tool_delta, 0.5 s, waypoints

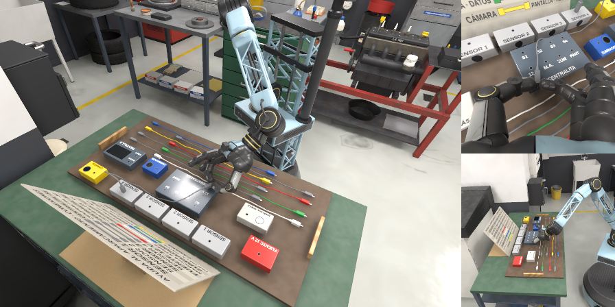R -34 641 534, -65 67 -35, -51 -5 86, 5, tips 0 -16 158, 30 95 176, 0 12 160, -30 95 176. Base. Camera 704, 3 68 73, 100 -5 0

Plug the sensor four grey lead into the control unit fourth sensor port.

R494499506500500500495t500508496i500500500m500487493r500500500 B500500500
